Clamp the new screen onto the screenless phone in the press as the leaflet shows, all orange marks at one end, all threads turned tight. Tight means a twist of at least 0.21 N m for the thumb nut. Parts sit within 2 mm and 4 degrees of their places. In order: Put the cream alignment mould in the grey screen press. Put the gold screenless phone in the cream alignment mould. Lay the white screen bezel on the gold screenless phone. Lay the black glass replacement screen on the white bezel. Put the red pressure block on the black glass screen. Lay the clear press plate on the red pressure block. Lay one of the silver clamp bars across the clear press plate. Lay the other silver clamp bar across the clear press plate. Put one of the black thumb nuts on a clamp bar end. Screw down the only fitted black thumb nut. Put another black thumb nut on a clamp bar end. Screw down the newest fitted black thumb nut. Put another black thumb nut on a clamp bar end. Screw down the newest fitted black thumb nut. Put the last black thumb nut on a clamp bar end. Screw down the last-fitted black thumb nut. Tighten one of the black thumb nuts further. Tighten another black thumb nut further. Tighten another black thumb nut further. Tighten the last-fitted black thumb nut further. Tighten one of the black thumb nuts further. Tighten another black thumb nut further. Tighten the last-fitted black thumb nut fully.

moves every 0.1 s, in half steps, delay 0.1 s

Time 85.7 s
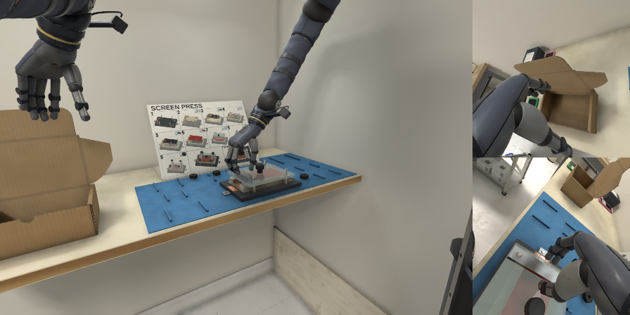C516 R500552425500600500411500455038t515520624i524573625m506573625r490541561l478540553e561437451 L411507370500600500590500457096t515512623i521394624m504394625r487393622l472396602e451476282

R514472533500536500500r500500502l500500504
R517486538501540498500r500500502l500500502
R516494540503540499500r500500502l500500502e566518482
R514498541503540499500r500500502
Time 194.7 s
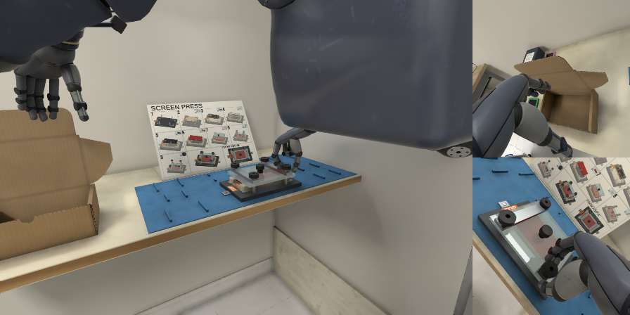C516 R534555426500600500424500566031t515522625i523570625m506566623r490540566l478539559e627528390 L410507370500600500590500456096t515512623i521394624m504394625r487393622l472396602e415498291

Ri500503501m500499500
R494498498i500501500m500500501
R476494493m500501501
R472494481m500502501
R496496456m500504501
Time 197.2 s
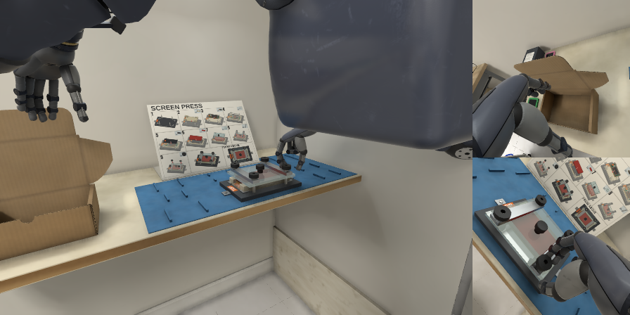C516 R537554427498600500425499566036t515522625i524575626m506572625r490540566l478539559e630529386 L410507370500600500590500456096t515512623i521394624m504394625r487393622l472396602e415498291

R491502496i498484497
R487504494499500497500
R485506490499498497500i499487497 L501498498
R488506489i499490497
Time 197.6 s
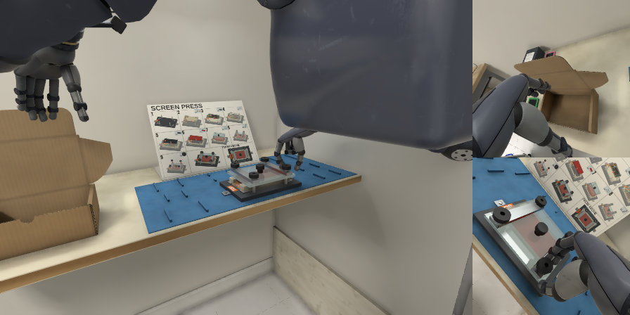C516 R535555427499600500425499566033t515522625i523568625m506572625r490540566l478539559e627530387 L410507370500600500590500456096t515512623i521394624m504394625r487393622l472396602e415498291

R494504491i500492498
Ri500495498
Ri500497499
Ri500499500
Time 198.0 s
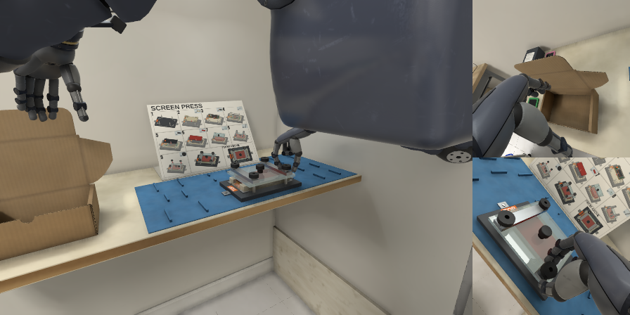C516 R533555426499600500425499566031t515522625i523565624m506572625r490540566l478539559e626531387 L410507370500600500590500456096t515512623i521394624m504394625r487393622l472396602e415498291

R495500497i500499500
R476496493i500501500
R472494481i500503501
R498496457i500506501
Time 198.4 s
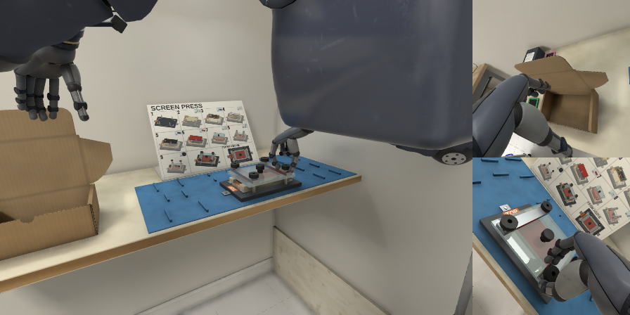C516 R530555424500600500425500566032t515522625i523566624m506572625r490540566l478539559e622533388 L410507370500600500590500456096t515512623i521394624m504394625r487393622l472396602e415498291

R525500456i500505501
R535500502
R540500544
R553502560i500501500
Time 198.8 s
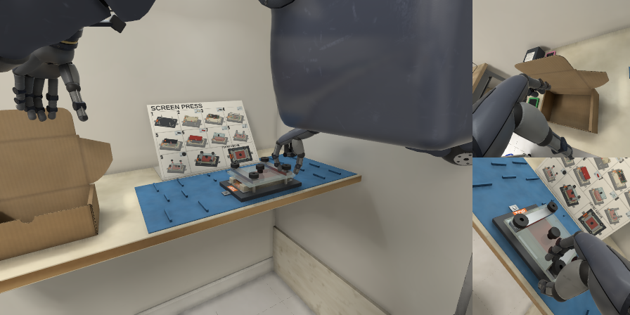C516 R535554422499600500424499565039t515522625i524572625m508581627r490540566l478539559e628530386 L410507369500600500590500456096t515512623i521394624m504394625r487393622l472396602e415498291

R542504555499502497500m498489498
R494504549i498491499 L506498502
R451498530m500499500
R450498492i500499500m500501500
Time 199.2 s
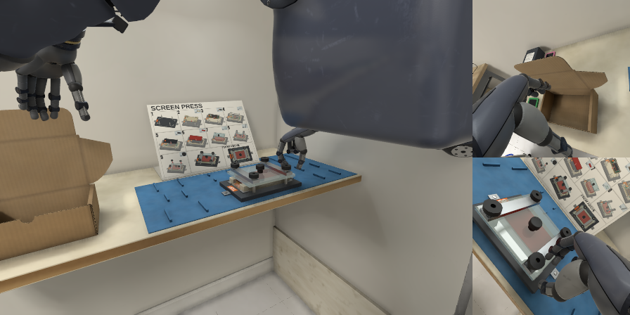C516 R535555432500600499425500566034t515522625i523571625m506570625r490540566l478539559e626529391 L411506370499600500590501456096t515512623i521394624m504394625r487393622l472396602e415498291

R465500466 L494502498
R464500461
R469498457t508505500
R504500445t508509499
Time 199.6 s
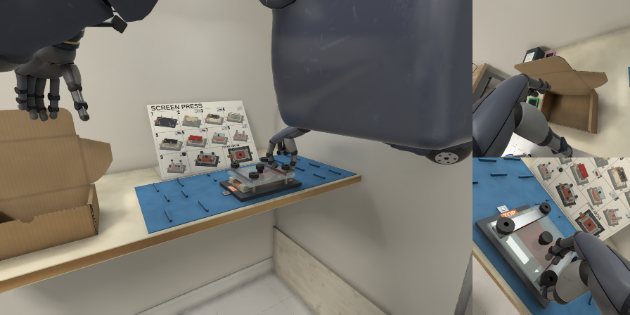C516 R528555424500600500425500566038t514518625i524571625m506572625r490540566l478539559e619533389 L411506370500600500590500456096t515512623i521394624m504394625r487393622l472396602e415498291

R537502453
R545500501t500501500
R545500545
R556502560t498499500
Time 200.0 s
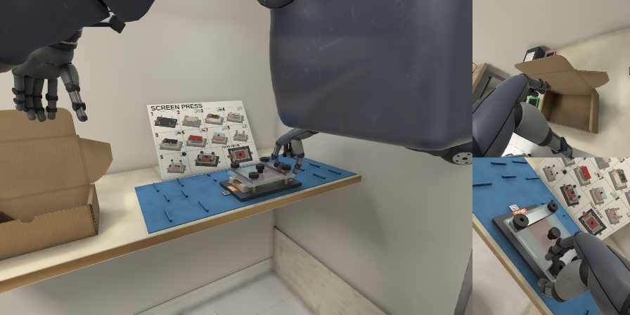C516 R535554422499600500424499565039t516523624i524572625m508580627r490540566l478539559e628530386 L410507369500600500590500457096t515512623i521394624m504394625r487393622l472396602e415498290

R542504552t499499500m498490498 L504500505
R492504548i498491499
R453500531i499493499m500499500 L503498499
R456500494i500499500m500501500
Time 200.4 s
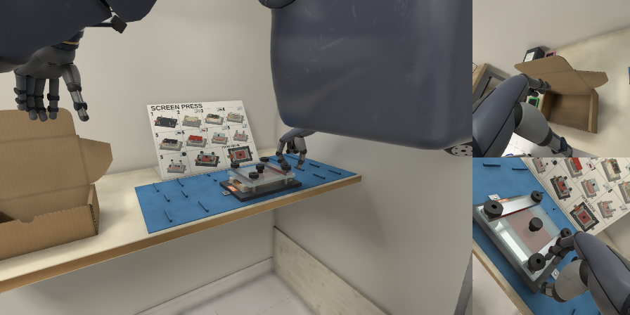C516 R535555432500600500425500566034t515522624i524571625m506571625r490540566l478539559e626529391 L411506370500600500590500456096t515512623i521394624m504394625r487393622l472396602e415498291

R465500466 L496502499
R461498461
R468498459t507504500i500501500 L501498496
R504500445t508509500
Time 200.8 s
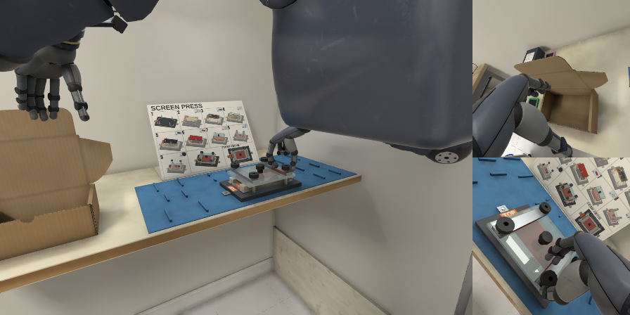C516 R528555424500600500425500566038t514518624i524571625m506572625r490540566l478539559e620533389 L411506370500600500590500456096t515512623i521394624m504394625r487393622l472396602e415498291

R537502453t503505500
R545500501t500501500
R544500542
R554502559t498499500
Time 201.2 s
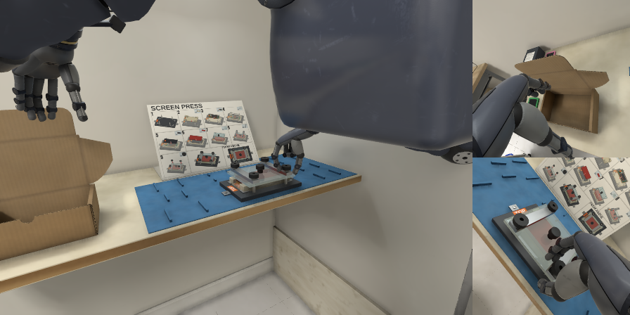C516 R535555422499600500424499565039t516522624i524573625m508581627r490540566l478539559e629529387 L410507369500600500590500456096t515512623i521394624m504394625r487393622l472396602e415498290

R542504552m498489498 L502500504
R494504549i498491499
R456500533i499493499m500499500
R456500494i500498500m501501500
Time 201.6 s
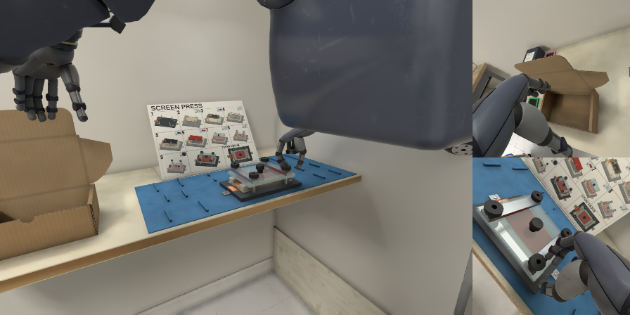C516 R535555432500600500425500566034t515522624i524571625m506570625r490540566l478539559e626528391 L411506370500600500590500456096t515512623i521394624m504394625r487393622l472396602e415498291

R468500466i500501500
R461498461t503500500m500501500
R466498458
R502500443t508508500
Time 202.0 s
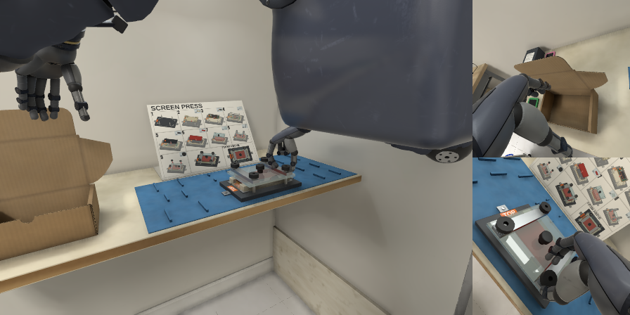C516 R528555424500600500425500566039t514518624i524572625m506572625r490540566l478539559e620533390 L411506370500600500590500456096t515512623i521394624m504394625r487393622l472396602e415498291

R537502453
R547500503t500501500
R546500543
R554502559
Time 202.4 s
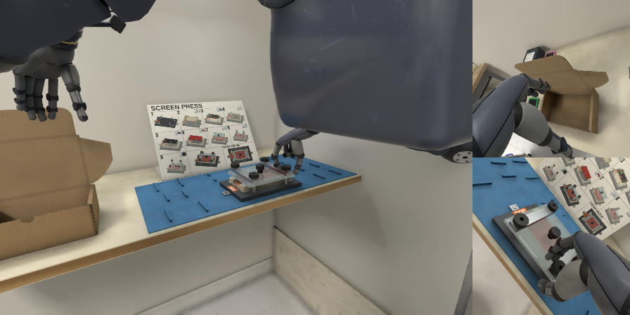C516 R535555422499600500424499565040t516522624i524573625m508581627r490540566l478539559e629529387 L410507369500600500590500456096t515512623i521394624m504394625r487393622l472396602e415498291

R542504552m498489498
R492504548i498491499
R461500536i499492500m500499500
R459500496i500498500m500501500
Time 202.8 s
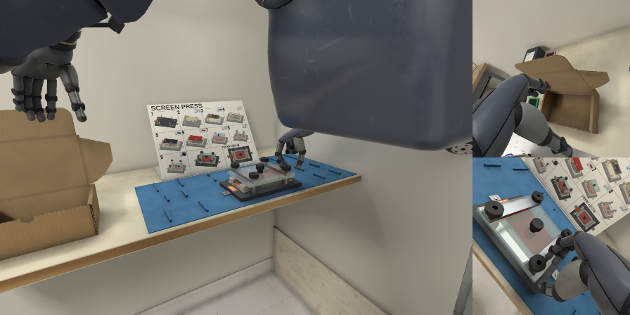C516 R535555432500600500425500566034t515522624i524571625m506570625r490540566l478539559e627528391 L411506370500600500590500456096t515512623i521394624m504394625r487393622l472396602e415498291

R466500468
R458500459i500502500
R466498458i500501500
R504498445t507508499
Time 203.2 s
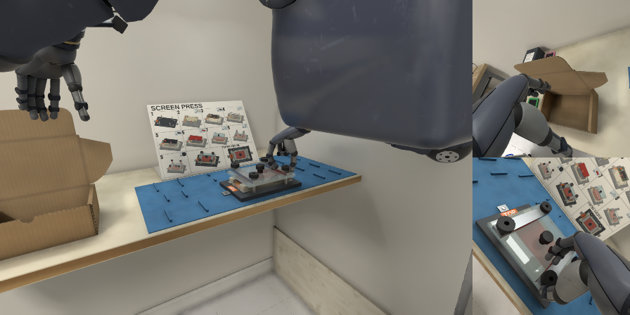C516 R528555424500600500425500566038t514518625i524572625m506571625r490540566l478539559e620532390 L410507370500600500590500456096t515512623i521394624m504394625r487393622l472396602e415498291

R539502454t503505499
R547500503t500501500
R544500542
R554502559
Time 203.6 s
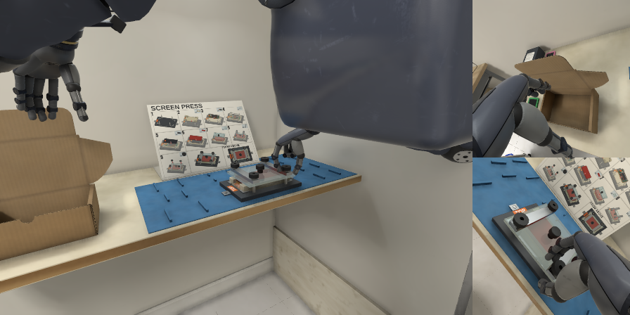C516 R535555423499600500424499565039t516522624i524573625m508581627r490540566l478539559e629529387 L410507369500600500590500456096t515512623i521394624m504394625r487393622l472396602e415498291

R542504552m498489498
R494504549i498491499
R506498502500500500500i498491499m500499500 B500500500
Ri498489499m501501501
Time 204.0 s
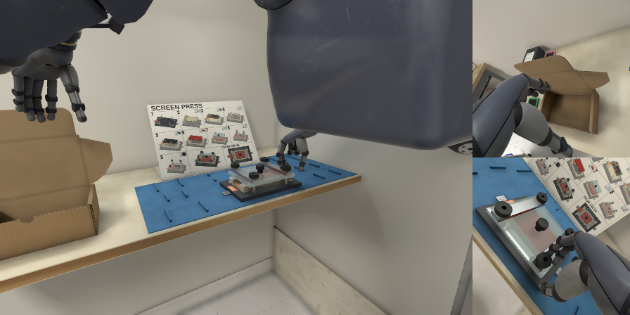C516 R538555427500600500424500565037t515522624i524579626m506570625r490540566l478539559e632526388 L409507370500600500590500456096t515512623i521394624m504394625r487393622l472396602e415498291

Ri498488499m501502501
Ri499487498
Ri499487498
Ri499486498
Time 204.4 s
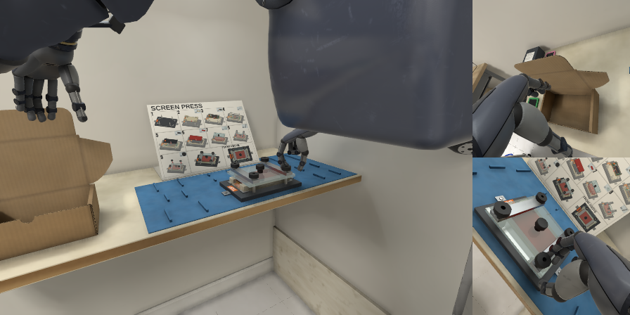C516 R538555427500600500425500566037t515522624i523577626m507572626r490540566l478539559e632526388 L410507370500600500590500456096t515512623i521394624m504394625r487393622l472396602e415498291

R501502496
R492502494i499485497
R484502492
R477502487i500487497
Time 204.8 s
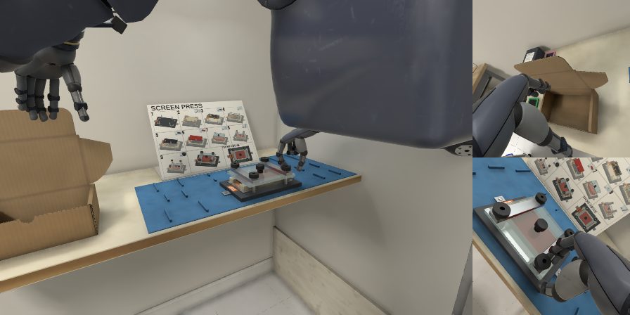C516 R537555427500600500425499566035t515522624i523571625m507572626r490540566l478539559e630528389 L410507370500600500590500456096t515512623i521394624m504394625r487393622l472396602e415498291

R480502487
R490502490
Ri500493498
Ri500496499
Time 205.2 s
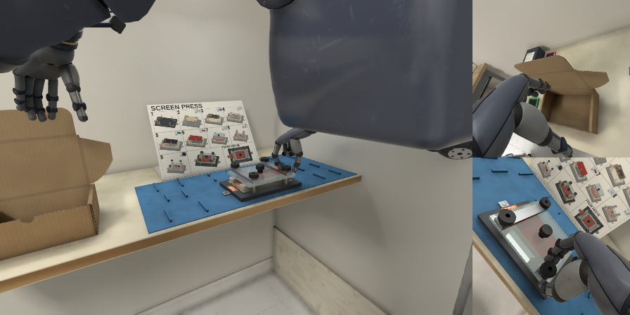C516 R534555426500600500424500566032t515522624i524566624m507572626r490540566l478539559e627529389 L410507370500600500590500456096t515512623i521394624m504394625r487393622l472396602e415498291

Ri500497499
Ri499498499e492510490
Ri499499500m499500500e478526468
Ri499499500e466538450
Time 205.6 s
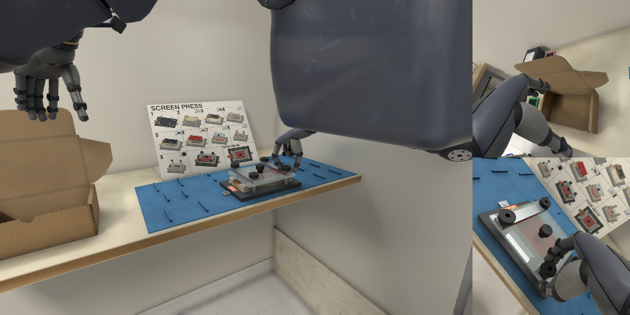C516 R534555426500600500424500565032t515522624i524567624m506572626r490540566l478539559e625532386 L410507370500600500590500456096t515512623i521394624m504394625r487393622l472396602e415498291

Ri500500501e458540445
Ri500501500e452540446
Re448536445
R499500502i500501500m501500500e445530446
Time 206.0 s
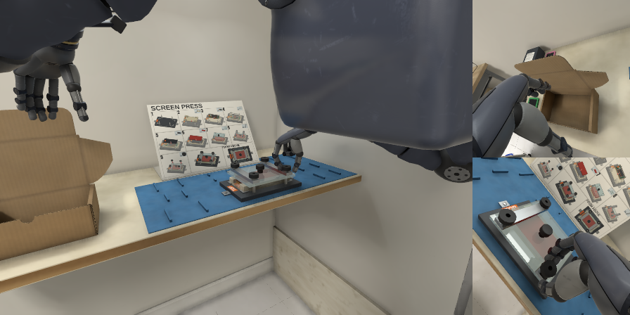C516 R534556426499600500424500565033t515522624i523569625m506572626r490540566l478539559e615541373 L410507370500600500590500456096t515512623i521394624m504394625r487393622l472396602e415498291

Ri500501500e461518464
R500500500i500502501
Ri500502500
R502500501500502500500i500502500
